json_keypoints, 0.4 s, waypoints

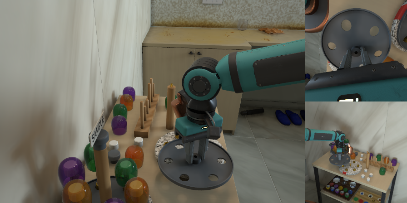R 529 -161 865, 0 1 -100, 89 45 1, 27. Camera 620 371 1316, 4 -88 -47, -100 -4 0
{"arm": {"points": [528.2, -162.0, 985.2, 507.3, -171.2, 865.0, 549.8, -150.0, 865.4]}}

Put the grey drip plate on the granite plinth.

{"arm": {"points": [530.6, -257.6, 992.1, 511.0, -265.3, 872.1, 550.6, -249.7, 872.2]}}
